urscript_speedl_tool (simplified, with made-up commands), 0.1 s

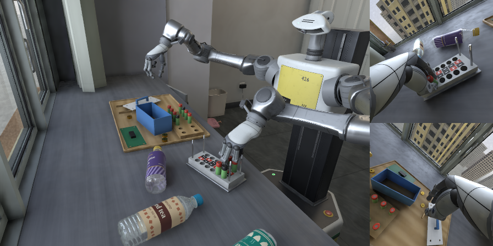R -139 316 1197, 0 100 0, -88 0 -48, 22, tips 15 31 134, 26 69 135, 7 69 135, -11 43 72. L 146 469 682, -12 99 4, 76 7 65, 9, tips 16 -37 134, 26 -62 135, 7 -63 135, -11 -47 60. Base. Camera 521, 0 43 90, 100 0 0

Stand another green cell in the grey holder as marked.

right: speedl(in_tool([0.000, 0.000, 0.000, 0.00, 0.00, 0.00]), a=5)
right: rq_move(202)
right: set_thumb([0.000, 0.000, 0.000])
right: set_index([0.000, 0.000, 0.000])
right: set_middle([0.000, 0.000, 0.000])
right: set_ring([0.000, 0.000, 0.000])
left: speedl(in_tool([0.000, 0.000, 0.000, 0.00, 0.00, 0.00]), a=5)
left: rq_move(255)
left: set_thumb([0.005, 0.050, 0.010])
left: set_index([0.006, -0.026, 0.001])
left: set_middle([0.000, -0.020, 0.005])
left: set_ring([0.000, 0.000, 0.000])
set_base([0.000, 0.000, 0.00])
